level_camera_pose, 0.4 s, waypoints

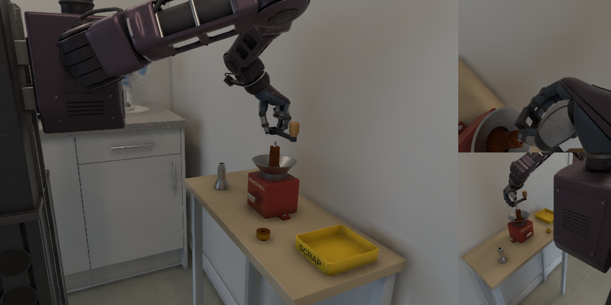R 119 171 815, 7 99 -12, 89 -1 46, 24, tips 13 21 104, 20 57 105, 4 57 105, -8 33 49, -18 33 44. Base. Camera 386, 0 28 96, 100 -1 0
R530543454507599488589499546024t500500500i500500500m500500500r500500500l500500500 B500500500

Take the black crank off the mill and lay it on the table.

R527550477507599490583500556009t503534485i498482494m500483493r500501499l500501499
